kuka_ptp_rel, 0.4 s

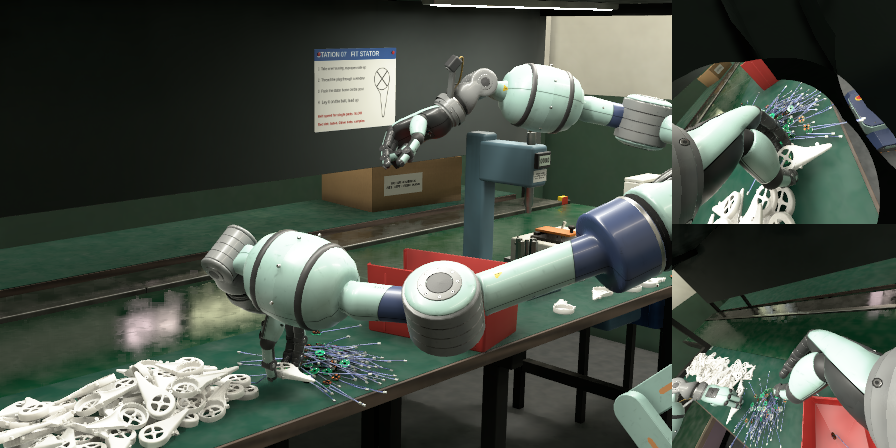R joints 99 8 -82 61 -75 51 -117, 636 168 311, -32 75 -58, 95 22 -24, 4, tips 15 33 125, 15 61 126, 6 44 74, -10 40 66. L joints 50 56 -27 57 95 -94 -81, 544 501 41, 0 -2 -100, -32 95 -2, 33, tips 15 -19 124, 24 -67 125, 6 -67 125, -10 -43 56. Torso joints 277. Camera -509 1371 539, 72 -67 -20, -68 -73 0

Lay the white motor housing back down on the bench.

R: PTP_REL {A1 -0.01, A2 -0.05, A3 0.00, A4 -0.08, A5 0.01, A6 0.01, A7 -0.04}
R: GRIP(3.8)
L: PTP_REL {A1 -3.36, A2 0.60, A3 0.80, A4 1.75, A5 0.80, A6 1.82, A7 -0.36}
L: GRIP(17.9)
